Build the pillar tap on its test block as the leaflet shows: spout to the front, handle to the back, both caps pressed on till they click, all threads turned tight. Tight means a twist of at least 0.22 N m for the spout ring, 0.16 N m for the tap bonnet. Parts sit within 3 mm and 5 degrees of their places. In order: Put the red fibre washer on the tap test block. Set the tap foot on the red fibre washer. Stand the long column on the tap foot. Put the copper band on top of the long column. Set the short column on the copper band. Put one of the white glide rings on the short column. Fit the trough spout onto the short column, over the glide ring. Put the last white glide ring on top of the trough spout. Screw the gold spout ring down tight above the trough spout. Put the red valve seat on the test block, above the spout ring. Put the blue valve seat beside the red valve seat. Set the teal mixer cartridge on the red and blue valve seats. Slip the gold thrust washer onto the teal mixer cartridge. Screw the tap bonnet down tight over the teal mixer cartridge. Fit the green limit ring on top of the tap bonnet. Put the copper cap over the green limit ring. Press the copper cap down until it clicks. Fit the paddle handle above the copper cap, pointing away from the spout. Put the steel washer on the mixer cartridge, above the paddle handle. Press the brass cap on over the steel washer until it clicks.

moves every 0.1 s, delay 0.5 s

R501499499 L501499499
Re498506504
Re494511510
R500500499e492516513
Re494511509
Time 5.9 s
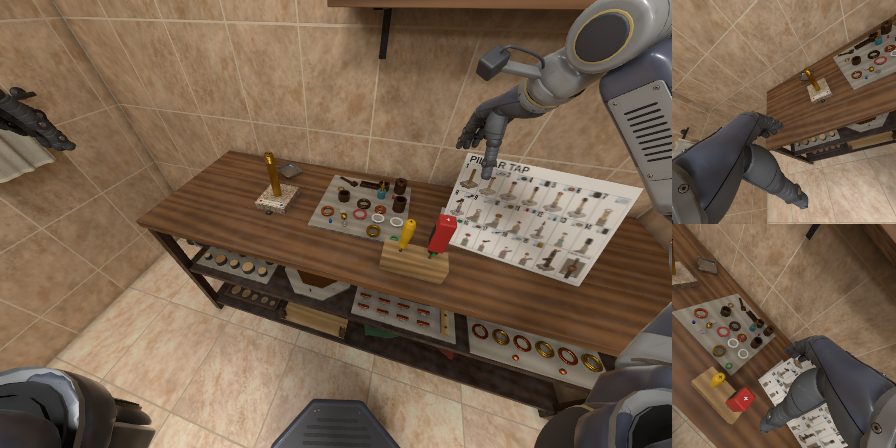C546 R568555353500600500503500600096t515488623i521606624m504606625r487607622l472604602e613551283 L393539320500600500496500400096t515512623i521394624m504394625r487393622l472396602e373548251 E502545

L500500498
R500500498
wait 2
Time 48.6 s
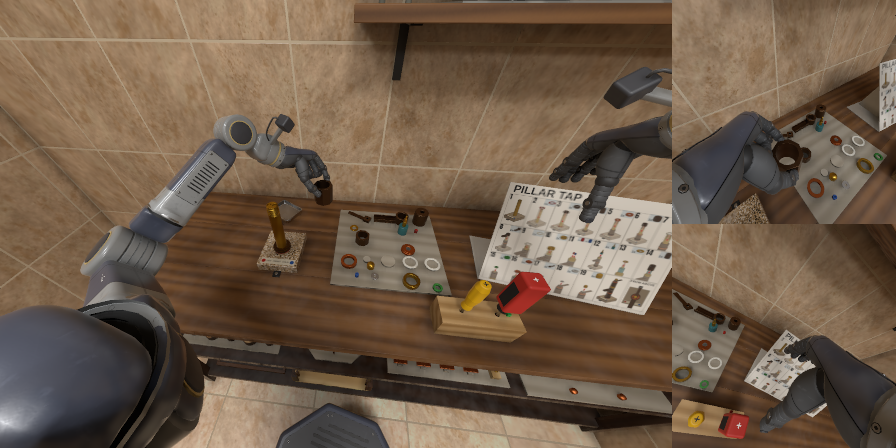C544 R600556328500600500531500595096t515488623i521606624m504606625r487607622l472604602e622557253 L488584375552582476457500409026t514481624i514425626m506455563r490458556l478458551e404580312 E518544

L478507498500502500500e497503495
L492509498
L498504499
hold
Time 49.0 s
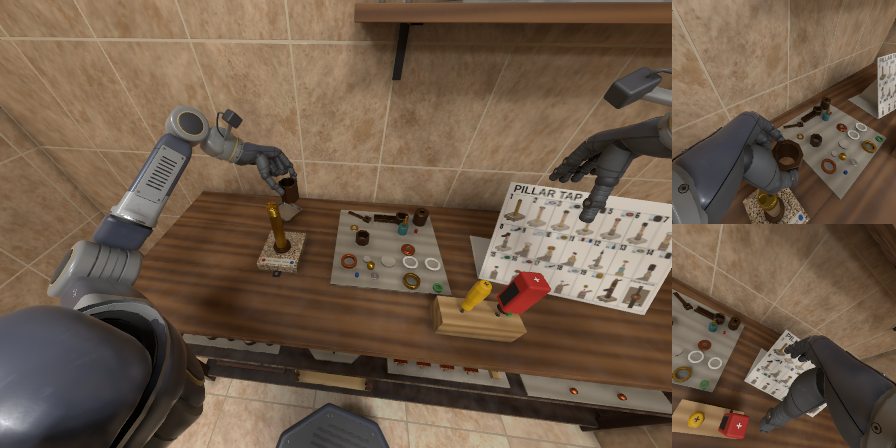C544 R600556328500600500532500595096t515488623i521606624m504606625r487607622l472604602e622557253 L465582375551582474453500412026t514481624i514425626m506455563r490458556l478458551e397580304 E518544

Lt504477495r500499500
hold
hold
L501498498
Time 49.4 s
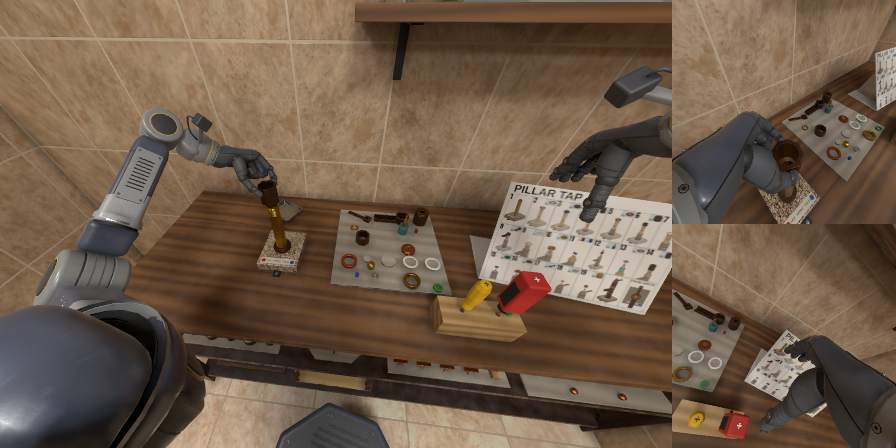C544 R600556328500600500532500595096t515488623i521606624m504606625r487607622l472604602e622557253 L454585374550582472451500413026t514481624i514425626m506455563r490458556l478458551e395581301 E518544

L502498498
hold
hold
hold
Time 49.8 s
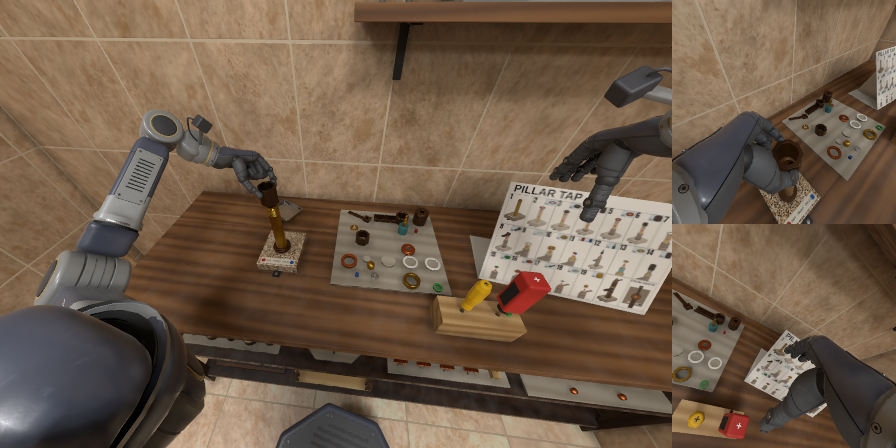C544 R600556328500600500531500595096t515488623i521606624m504606625r487607622l472604602e622557253 L453585374550582472451500413026t515481624i514425626m506455563r490457556l478458551e395581301 E518544

L501501498501500500500
L501503497
L501505497
L500506498
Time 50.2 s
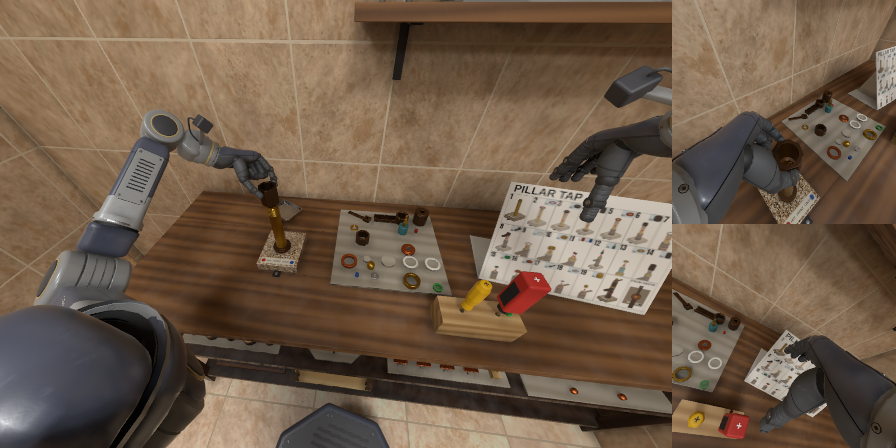C544 R600556328500600500531500595096t515488623i521606624m504606625r487607622l472604602e622557253 L454585374550582472451500413026t515481625i514425626m506455563r490457556l478458551e395582301 E518544

L500508498
L500510499
L500516499
L500523499
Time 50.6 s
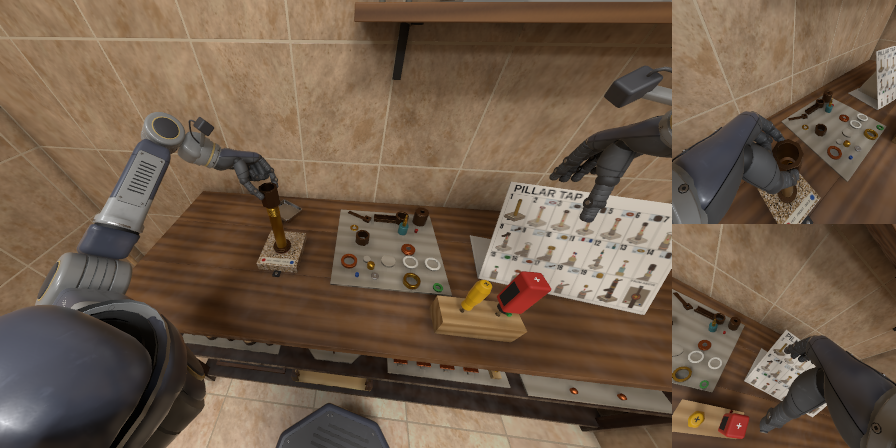C544 R600556328500600500531500595096t515488623i521606624m504606625r487607622l472604602e622557253 L454586374550582472451501413026t515481625i514425626m506455563r490457556l478458551e395583301 E518544

L500529498e503515493
L500532498e503515492
L500532499e505516493
L500532499e506516494
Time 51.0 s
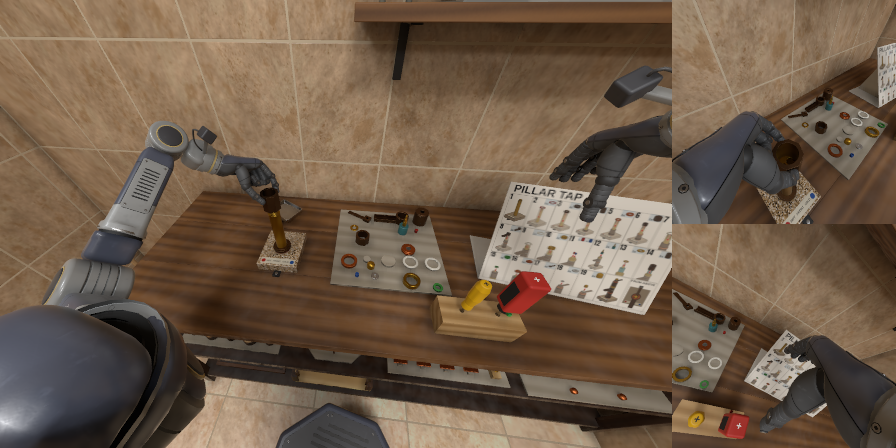C544 R600556328500600500531500595096t515488623i521606624m504606625r487607622l472604602e622557253 L454590374550582472451501413026t515481625i514425626m506455563r490457556l478458551e396585300 E518544

L500532499e506515494
L500532498t501477494i503522494e506515494
L500530499e506513495
L500527499e506511496
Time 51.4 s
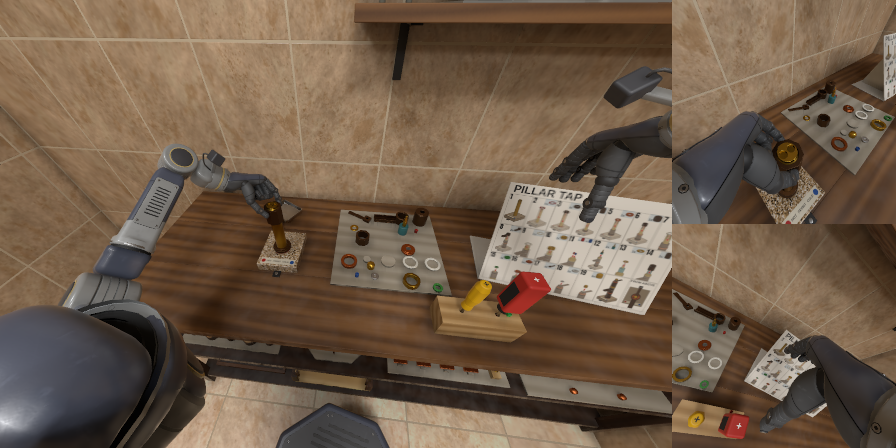C544 R600556328500600500531500595096t515488623i521606624m504606625r487607622l472604602e622557253 L454604374550582472451501413026t515481625i514425626m506455563r490457556l478458551e397593296 E518544

L500519499e505508498
L500512498t503478495e503505499
L500505499
hold
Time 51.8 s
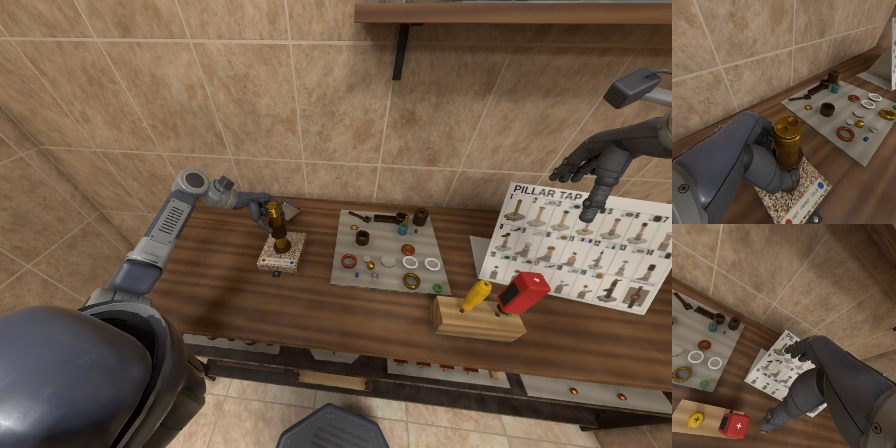C544 R600556328500600500532500595096t515488623i521606624m504606625r487607622l472604602e622557253 L454619374550582472451501413026t515481624i514425626m506455563r490457556l478458551e399600293 E518544

hold
Lt502483497i503517497
Lt501494499i501506499
L500497498t500501500i500499500
